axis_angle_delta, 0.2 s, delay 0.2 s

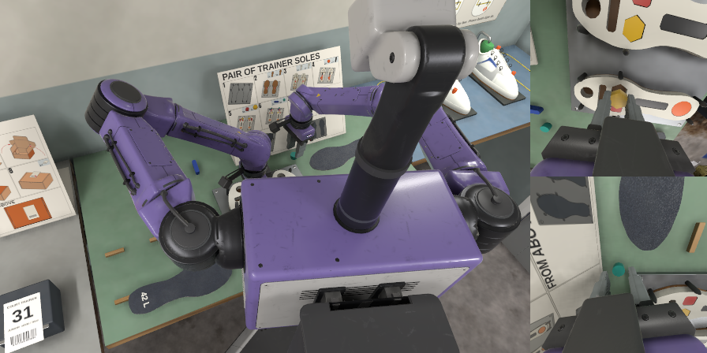R 578 -42 42, 0 0 -100, -88 -47 0, 35. L 379 116 71, 0 0 -100, -95 -31 0, 28. Base. Camera -231 190 968, 60 -10 -79, -10 -99 5

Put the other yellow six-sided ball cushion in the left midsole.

right position: 0.0 0.0 0.0
left position: -0.1 -0.2 -1.0; rotation: -0.60 -0.20 -0.78 0.3; gripper: 0.0
base: 0.0 0.0 0.0
